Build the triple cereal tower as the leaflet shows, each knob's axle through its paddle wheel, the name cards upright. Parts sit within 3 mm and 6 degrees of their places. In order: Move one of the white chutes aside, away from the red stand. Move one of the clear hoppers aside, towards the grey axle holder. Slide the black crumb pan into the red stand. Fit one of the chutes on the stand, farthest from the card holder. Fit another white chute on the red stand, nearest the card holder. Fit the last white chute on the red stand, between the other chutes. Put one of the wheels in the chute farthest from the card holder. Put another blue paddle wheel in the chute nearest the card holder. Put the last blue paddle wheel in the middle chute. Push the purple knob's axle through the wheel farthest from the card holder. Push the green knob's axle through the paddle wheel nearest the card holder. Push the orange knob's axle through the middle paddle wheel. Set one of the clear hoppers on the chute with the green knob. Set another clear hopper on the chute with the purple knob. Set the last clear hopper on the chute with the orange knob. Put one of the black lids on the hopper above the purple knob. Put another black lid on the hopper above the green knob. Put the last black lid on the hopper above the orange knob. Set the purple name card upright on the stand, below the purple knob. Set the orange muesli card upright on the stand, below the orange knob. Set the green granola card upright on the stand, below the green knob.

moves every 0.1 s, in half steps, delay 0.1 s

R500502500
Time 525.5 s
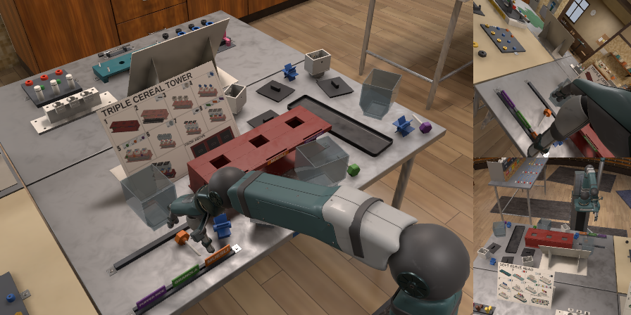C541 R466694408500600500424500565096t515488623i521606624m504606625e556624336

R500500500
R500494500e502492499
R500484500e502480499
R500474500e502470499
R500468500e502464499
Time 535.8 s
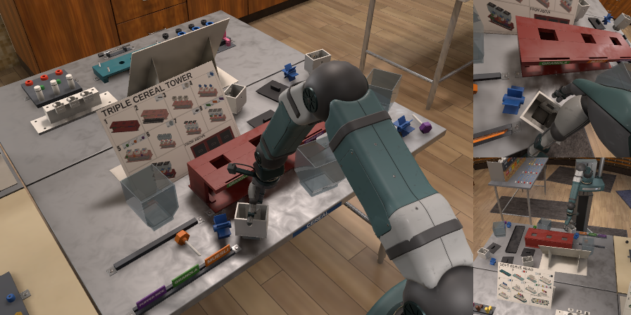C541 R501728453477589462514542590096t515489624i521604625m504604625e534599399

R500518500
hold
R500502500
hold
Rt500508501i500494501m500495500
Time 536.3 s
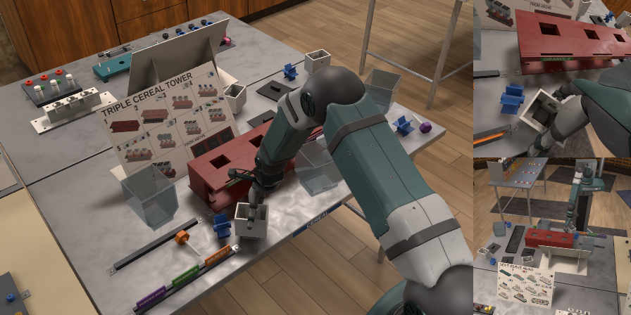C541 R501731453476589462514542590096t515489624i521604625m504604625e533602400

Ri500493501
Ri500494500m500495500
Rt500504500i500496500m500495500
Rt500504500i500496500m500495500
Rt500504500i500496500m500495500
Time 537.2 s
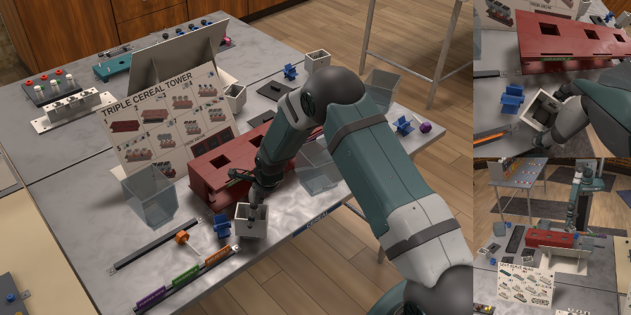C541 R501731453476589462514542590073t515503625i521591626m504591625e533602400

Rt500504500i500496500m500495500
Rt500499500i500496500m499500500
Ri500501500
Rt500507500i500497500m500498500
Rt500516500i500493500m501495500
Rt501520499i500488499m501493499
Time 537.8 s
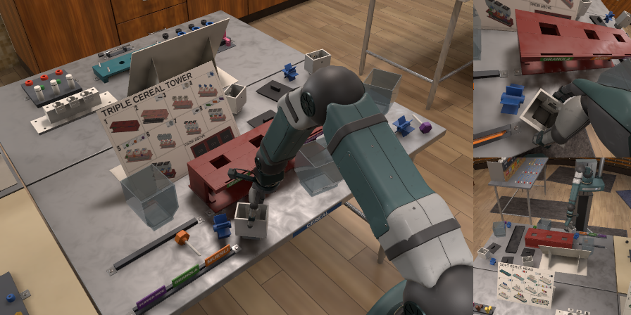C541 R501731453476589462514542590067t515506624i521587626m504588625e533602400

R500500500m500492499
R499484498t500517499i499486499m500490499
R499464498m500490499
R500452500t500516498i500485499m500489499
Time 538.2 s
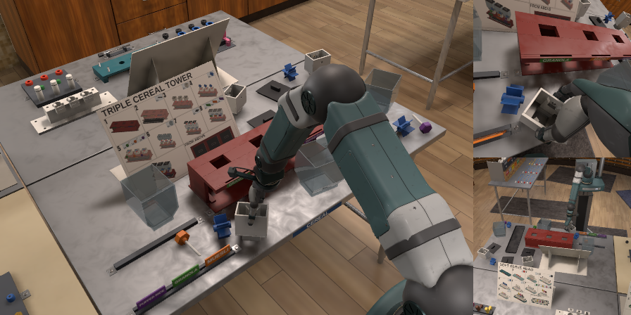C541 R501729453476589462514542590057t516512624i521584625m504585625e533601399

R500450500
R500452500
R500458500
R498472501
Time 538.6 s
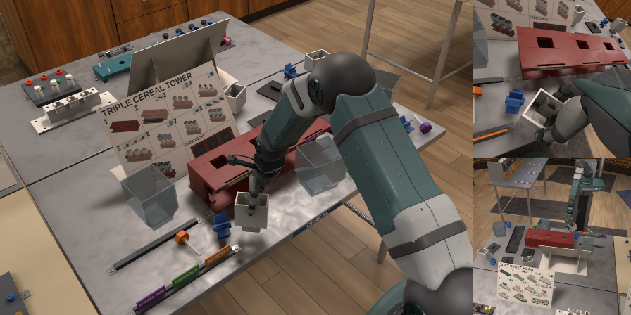C541 R501719453476589462514542590057t515511624i521582626m504584626e535593396

hold
hold
Rt502519498i499488499m500492499
R497498499500498500500
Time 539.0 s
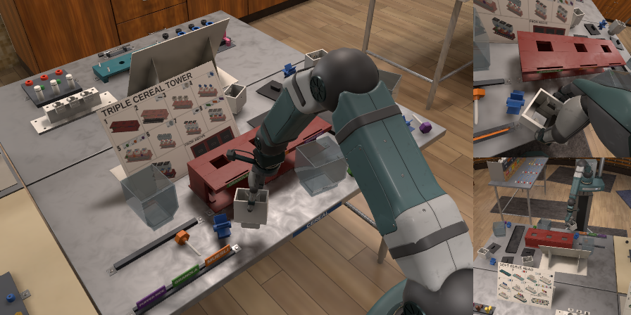C541 R501716453476589462514542590057t515511624i521582626m504584626e536591394

R481476488502492499500
R458454477504484500500
R425452464507474502500
R400466454509468501500
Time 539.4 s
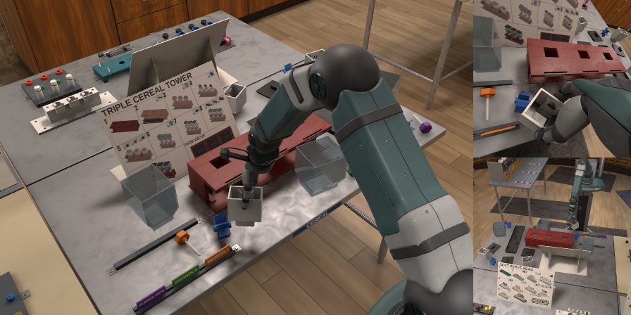C541 R495710450479590462507540591057t516511624i521583626m504584626e534588391

R385488449509464501500
R379504449509464501500
R378512447507464502500
R377514443508464504500
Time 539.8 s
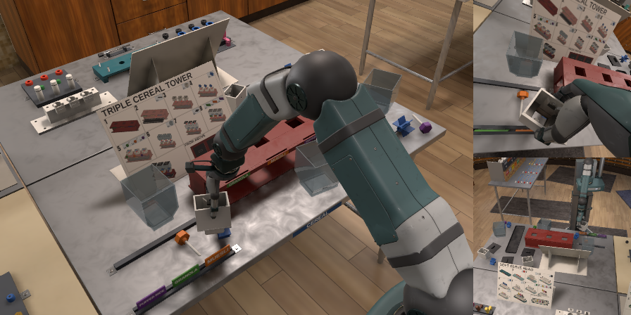C541 R473708440488592464483534592057t516511624i521583626m504584626e525587385

R377516443510466503500
R379518442510466505500
R383520443510468505500
R391520446508470504500
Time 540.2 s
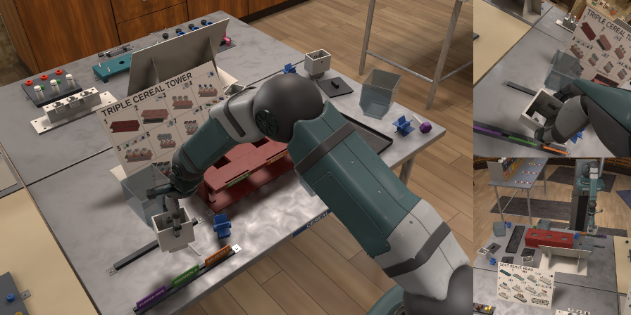C541 R449711429495594468460528587057t516511624i521583626m504584626e513592380

R416532456506478504500t500518498m500492498
R444546469503486503500
R472556483503494501500
R489552493501498502500
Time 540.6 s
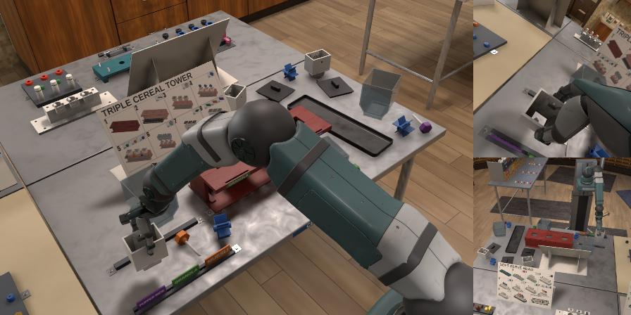C541 R433718421498595470447524581057t516511624i521582626m504584625e504601376

R497534499
hold
R500502500
hold
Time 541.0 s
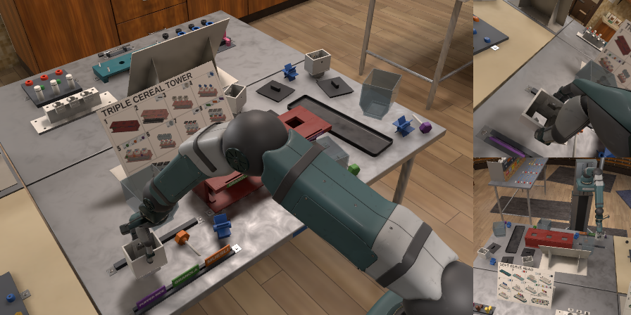C541 R433724421498596471447524581057t516511624i521582626m504584625e502606377

R500504500
R500516500
R502528499503498501500
R502530499
R502526499
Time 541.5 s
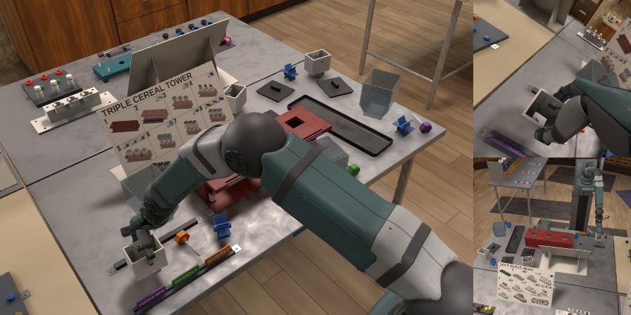C541 R433727421498596471447523581057t516511624i521582626m504584625e501607378

R500518500
R500516500
hold
Rt499518498i501487499
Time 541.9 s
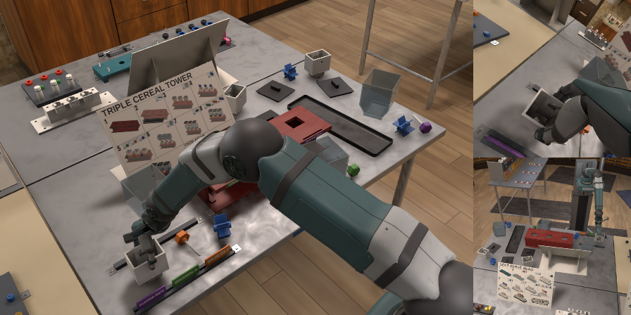C541 R433731421497596472446523581057t516511624i521582626m504584625e500610378

R500502500
hold
Rt500514499i500490499m500494499
Rt500505500i500497500m500498500
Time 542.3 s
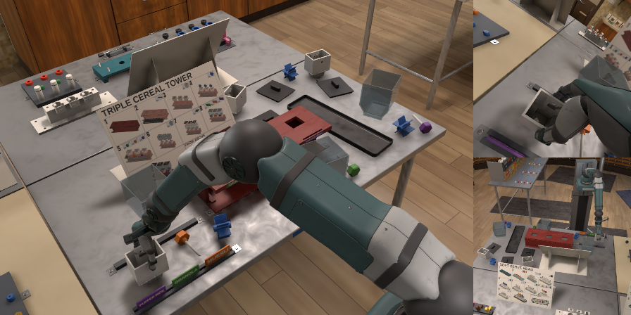C541 R433731421497596472446523581058t515510624i522582626m504584625e500611378

Rt500499500i500501500m500501500
Rt500497500i500503500m500503500
Rt500495500i500505500m500505500
Rt500491500i499509500m500509500
Rt500493500i499507500m500506500
Rt500496500
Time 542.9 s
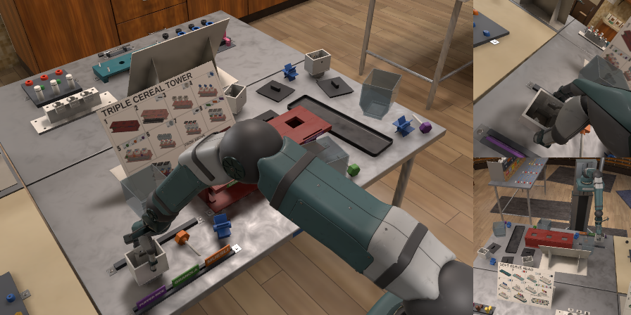C541 R433731421497596472446523581070t515505624i522589626m504590626e500611378

R500500500
R500484500m500499500
R500466500
R500456500
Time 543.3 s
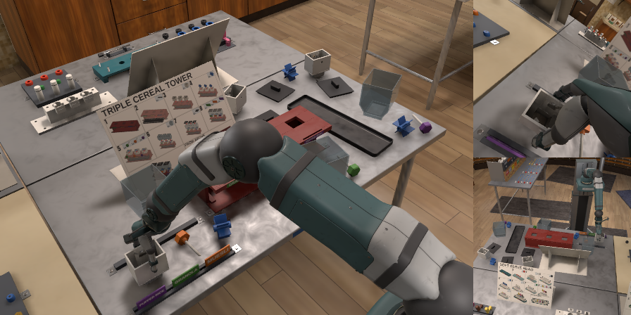C541 R433730421497596472446523581077t515501624i521592626m504593626e500610378

R500454500
R500454500
R500454500
R500470500
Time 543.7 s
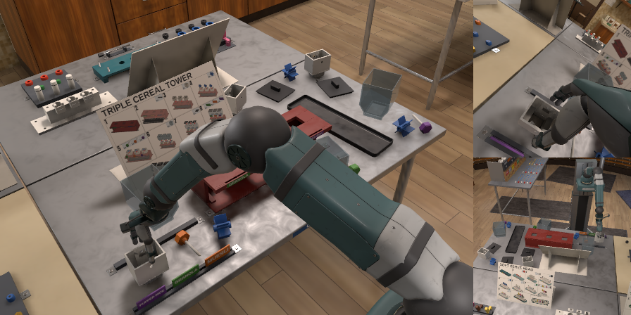C541 R433720421497596472446522581077t515501624i521592626m504592626e503603376

hold
hold
R500502500
R506500498t500506500i500496500m500494500
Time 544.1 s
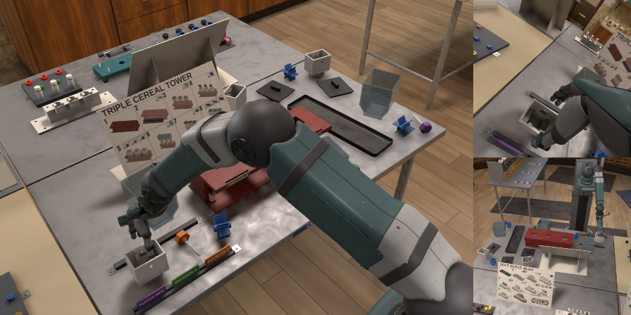C541 R433716421497596472446522581077t515501624i521592626m504592626e504600376

R533488496497508499500t500512500i500490500m500488500
R566478493494516500500t500512500i500490500m500488500
R598470489491522499500t500511500i500490500m500488500
R619470486491526499500t500510500i500489500m500488500
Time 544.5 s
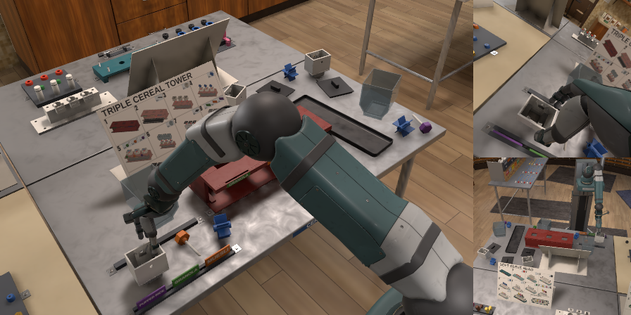C541 R439714420496595470451524583058t515510624i521584626m504582626e507595375

R627472485489530498500t500509500i500488500m500493500
R629476487489534498500t500509500i500494500m500494500
R629476487489534498500t500503500i500494500
R632476488489536498500t500503500
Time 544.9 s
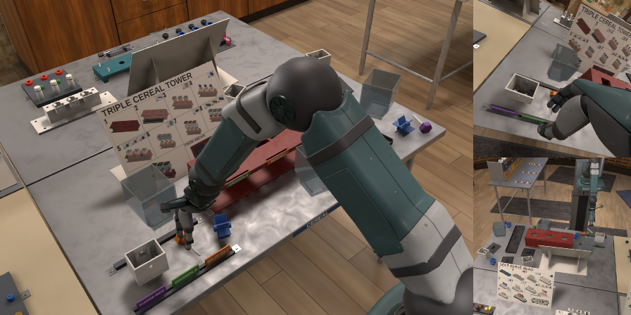C541 R463708417489593465469530590035t515522625i521571626m504571626e519581373

R630478488488536496500t500502499i500495499m500498499
R626480488489538498500t501509498i500494498m500496499
R607484490490532497500t500501500i500501500m500499500
R583488493493526498500
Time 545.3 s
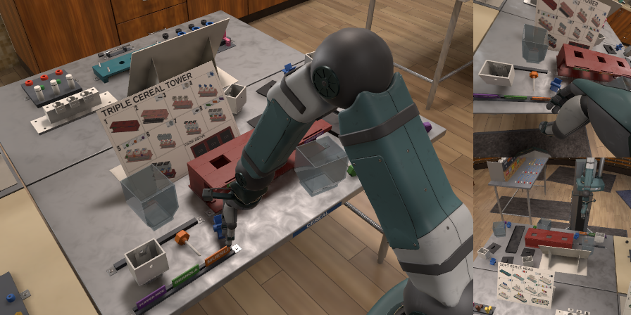C541 R489702413480591462493537593025t515526624i521566625m504568625e533571370

R548496497495514498500m500502500
R520500501i500501500
hold
R501502502500500500500
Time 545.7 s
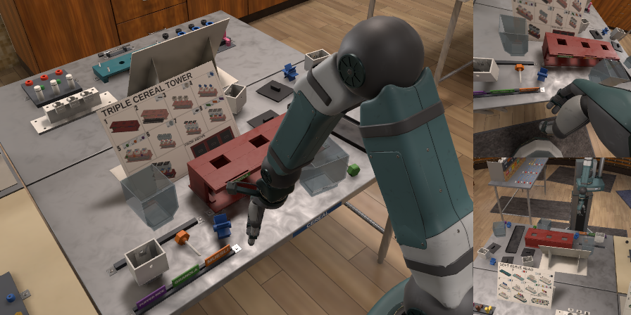C541 R500701412477589462504540591028t515525624i521568626m504568625e538567369

hold
hold
hold
B504500497
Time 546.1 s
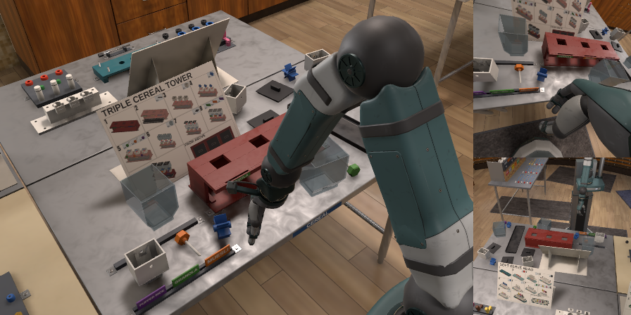C541 R500700412477589462504540592028t515525624i521568625m504568625e539567369

B512500492
B522500485
B532499479
R499504503 B540499474
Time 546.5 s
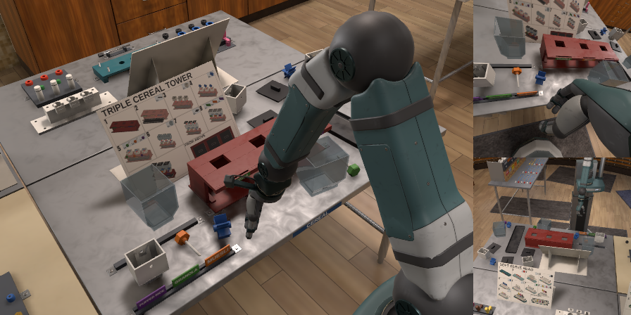C541 R498700418476589463507540591028t515525624i521568625m504568625e536567372

B548499470
B554498466
R501502502 B561498459
B566497457
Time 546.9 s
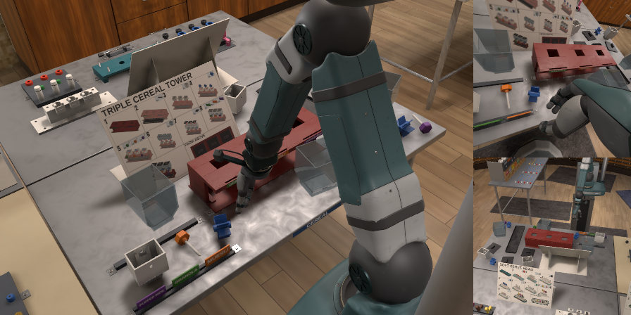C541 R493700439472589465515540590028t515525624i521568625m504568625e527567388

B570497455
B573497453
B574497454
B575497452
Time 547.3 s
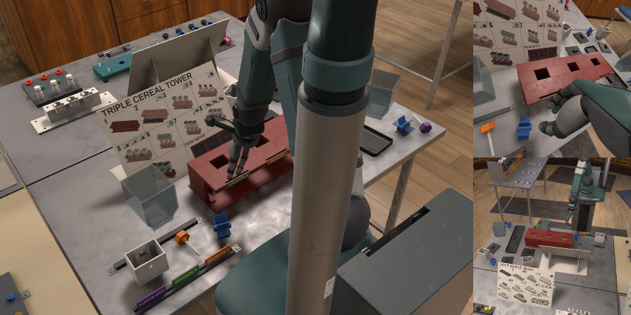C541 R488700469468589469527540588028t515525624i521568625m504568625e516567413

B574497452
B572497453
B569497455
B563497458
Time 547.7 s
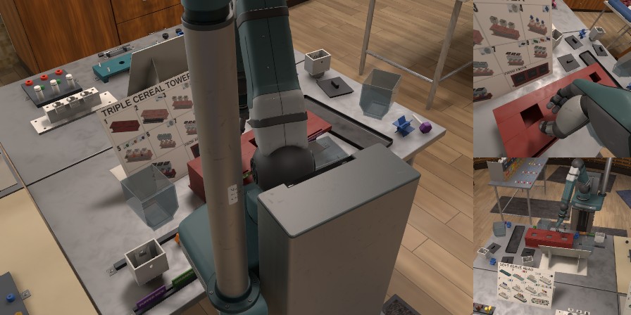C541 R485702503465589472539541583028t515525624i521568625m504568625e508566440

B558497462
B552498467
B545498474
B537499478
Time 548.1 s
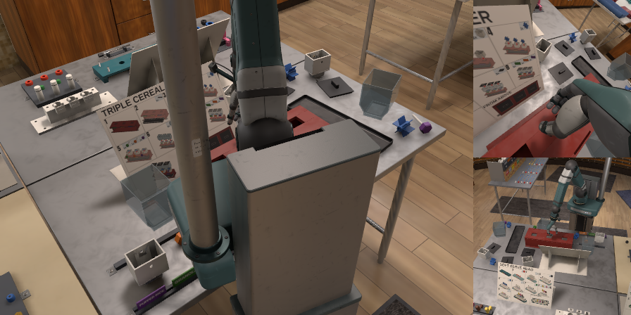C541 R489701525462590477547540578028t515525624i521568625m504568625e505565462

B528499483
R505500496 B519499489
B510499494
hold
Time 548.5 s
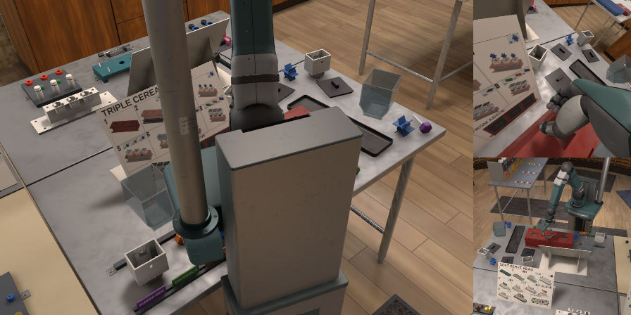C541 R491701536461590479551540576028t515525624i521568625m504568625e503565474

hold
hold
hold
hold
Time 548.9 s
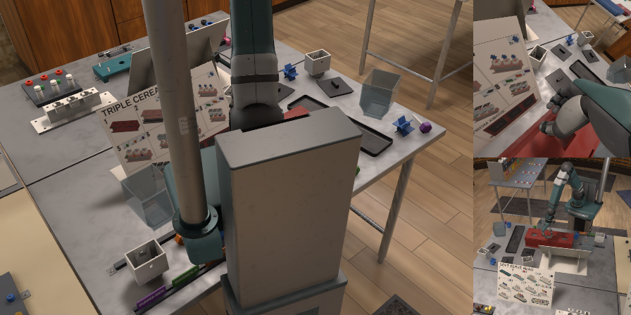C541 R491701536461590479551540576028t515525624i521568625m504568625e503565475

hold
hold
hold
R523500487497510503500 B500500500
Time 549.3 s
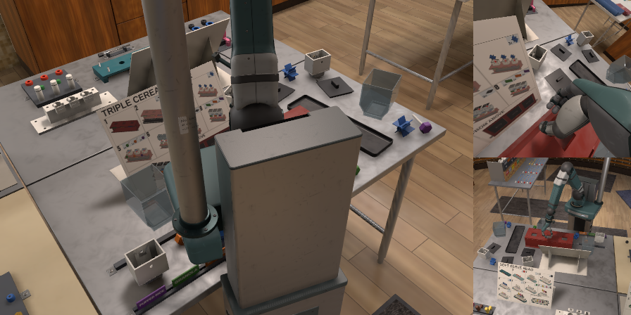C541 R491701536461590479551540576028t515525624i521568625m504568625e503566475

R542498474493522505500
R562496460489536506500
R576496451488544509500
R586494445486552509500
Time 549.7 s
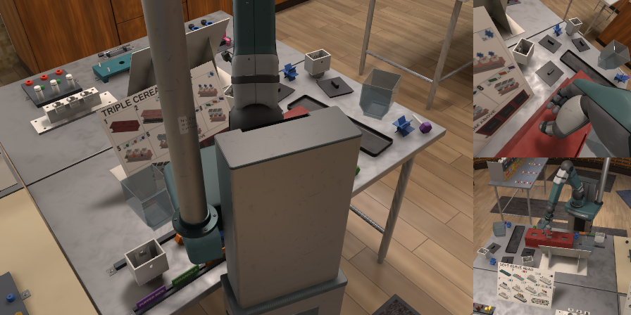C541 R499700531455587482563545564028t515525624i521568625m504568625e506564473

R591494441484556510500
R593494440484558510500
R593494440486560509500
R589494442486560509500
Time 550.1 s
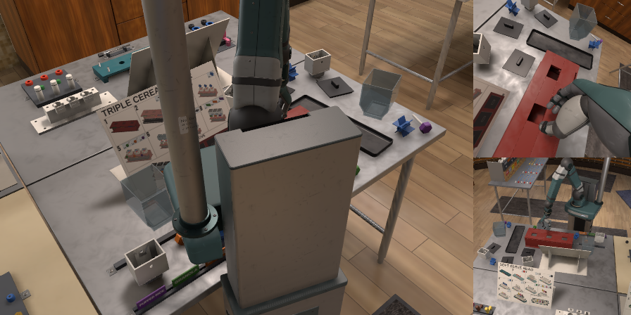C541 R514698520445583494579554530028t515525624i521568625m504568625e512562467

R587494440486560509500
R583494442486558509500
R580496441486560509500
R576496440488560509500
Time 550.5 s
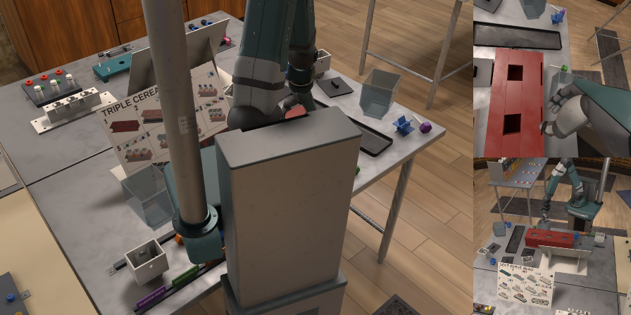C541 R530697510442581510580559490028t515525624i521568625m504568625e518560461

R572496440490560508500
R567498439490560508500
R565498440490560508500
R562498443492560507500
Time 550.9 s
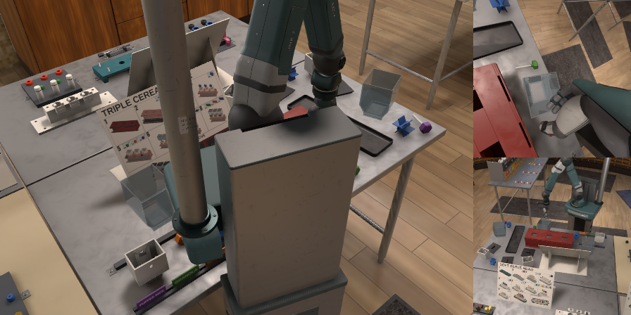C541 R545696498447580528565560454028t515525624i521568625m504568625e524560456

R557500447491558505500
R545508456493548505500
R535518468495538504500
R522536484497524503500
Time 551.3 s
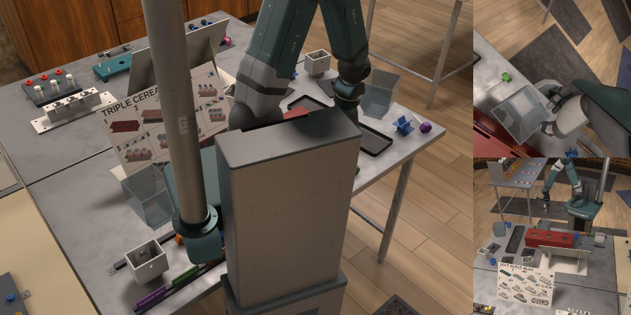C541 R557696487457580542541558430028t515525624i521568625m504568625e530560452

R511550494499512503500
R500538500
hold
hold
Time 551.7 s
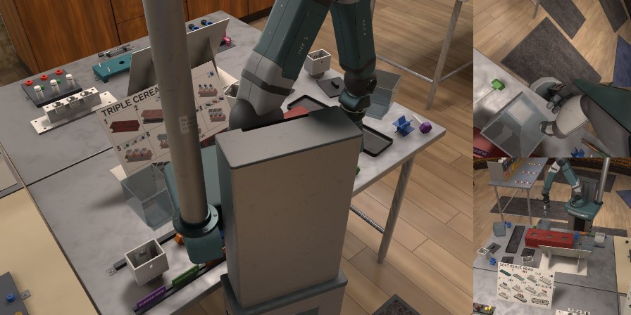C541 R560703486460581544535557426028t515525624i521568625m504568625e538564456

hold
hold
hold
R501526502
